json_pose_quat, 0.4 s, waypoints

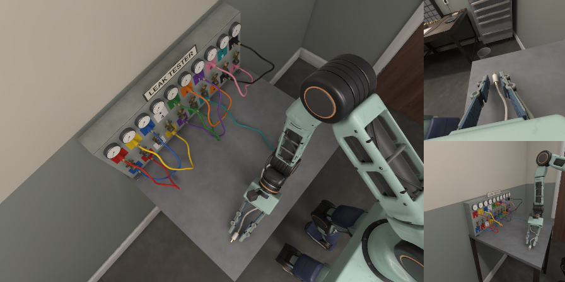R 341 197 32, -5 83 -56, 100 6 0, 28. Base. Camera 319 224 938, 30 -21 -93, -75 -65 -10
{"arm": {"position": [0.341, 0.197, 0.032], "rotation": [0.342, -0.607, -0.641, -0.321], "gripper": 0.028}, "base": [0.000, 0.000, 0.000]}

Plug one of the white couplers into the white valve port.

{"arm": {"position": [0.341, 0.198, 0.021], "rotation": [0.340, -0.606, -0.642, -0.322]}}
